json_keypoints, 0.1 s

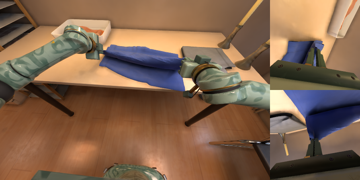R 603 -185 131, 94 1 -34, -1 100 1, 2. L 726 244 74, 75 0 -67, 67 2 75, 9. Base. Head 5 55. Camera 253 6 389, 57 5 -82, 9 -100 0
{"right": {"points": [490.3, -186.2, 171.2, 603.3, -195.6, 130.4, 603.1, -174.0, 130.6]}, "left": {"points": [636.6, 243.6, 153.9, 735.7, 244.2, 84.7, 716.7, 243.6, 63.3]}, "base": [0.0, 0.0, 0.000], "head": [0.089, 0.961]}

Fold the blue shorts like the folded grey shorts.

{"right": {"points": [474.3, -184.7, 145.2, 588.6, -193.1, 108.3, 588.4, -173.1, 108.6]}, "left": {"points": [630.0, 243.1, 143.5, 729.9, 244.7, 75.8, 713.2, 244.0, 56.1]}, "base": [-0.2, 0.0, 0.000]}
